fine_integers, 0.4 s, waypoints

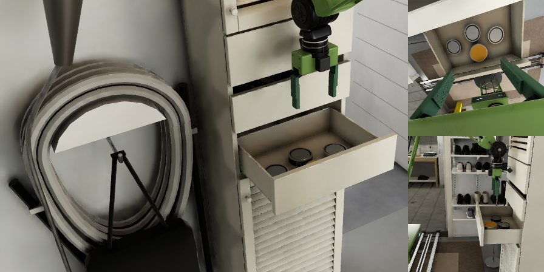R 681 42 248, 0 0 -100, 0 -100 0, 104. Camera -293 726 869, 80 -30 -52, -40 -91 -11
68140,4222,24847,31416,0,-2,10400

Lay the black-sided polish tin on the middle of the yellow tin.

68472,5045,23627,31430,960,175,8800
